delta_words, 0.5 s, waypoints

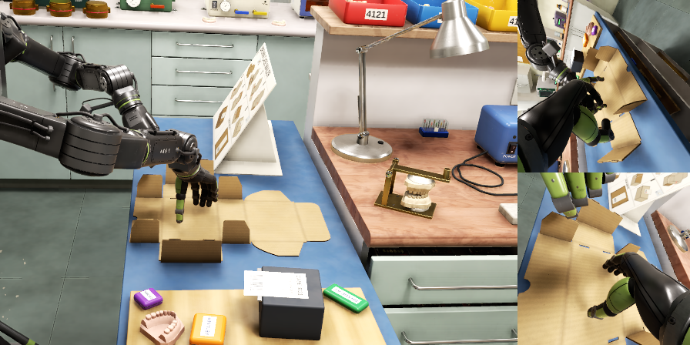R -108 748 1349, -2 100 -4, 35 4 94, 86, tips 15 -3 124, 21 98 125, 4 98 126, -13 98 122, -28 98 105. L -206 682 1452, 47 87 12, -24 0 97, 17, tips 16 -24 106, 17 -69 108, 7 -43 75, -10 -40 66, -22 -39 60. Base. Camera 778, 3 43 90, 100 -8 0

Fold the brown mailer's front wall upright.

R down 28 tipaway 0t500501500i500500500r500500500l500500500 L left 15 down 18 near 2 tipaway 1 tipright 3t500500500i500499500m500500500r500500500l500500500
